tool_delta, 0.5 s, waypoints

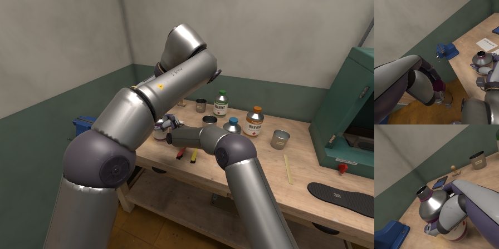R -151 491 689, -90 34 28, 30 0 95, 74, tips 17 5 137, 26 95 138, 5 96 138, -16 97 134. L -114 293 466, -1 100 0, 95 1 -30, 29, tips 16 -27 137, 24 -73 138, 5 -73 138, -13 -67 134. Camera 580, 0 59 81, 100 0 0

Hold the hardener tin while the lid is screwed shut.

R519500485499500501480t502537495i498477498m500484498r500493500 L513499513500500500485t502483495i499512497m500508497r500499500
